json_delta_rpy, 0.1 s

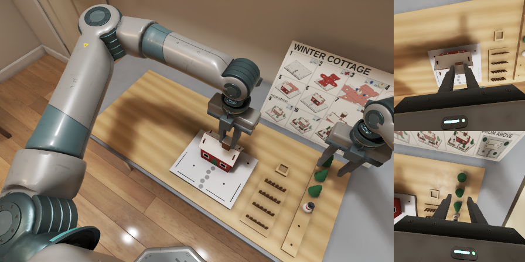R 679 -130 116, 0 0 -100, 15 -99 0, 50. L 531 145 147, -1 0 -100, 15 -99 0, 28. Base. Camera 212 -34 759, 39 38 -84, 67 -74 -2

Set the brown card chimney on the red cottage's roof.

{"left": {"grip": 0.34}}
